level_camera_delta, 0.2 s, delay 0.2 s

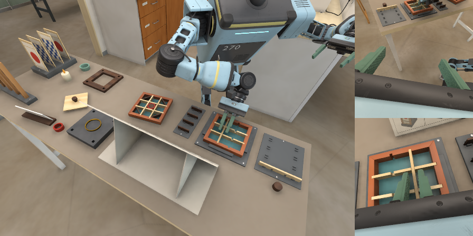R 201 584 456, -35 68 -64, -88 0 48, 18. L 686 425 731, -70 52 -49, -47 17 87, 110. Base. Camera 623, 1 75 66, 100 -1 0

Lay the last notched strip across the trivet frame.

R517465479500478500500 L500500500 B500500500
